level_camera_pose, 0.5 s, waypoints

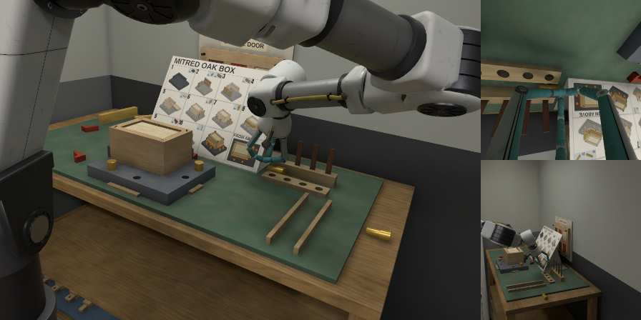R 103 400 949, -1 87 50, -69 -37 62, 19, tips 0 6 189, -1 13 193, -25 15 200. Base. Camera 456, 3 39 92, 100 -8 0
R526600487499587550431463562019t500500500i500500500m500500500 B500500500

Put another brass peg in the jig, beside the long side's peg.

R517597483495595530457471586030t500516491i490481493
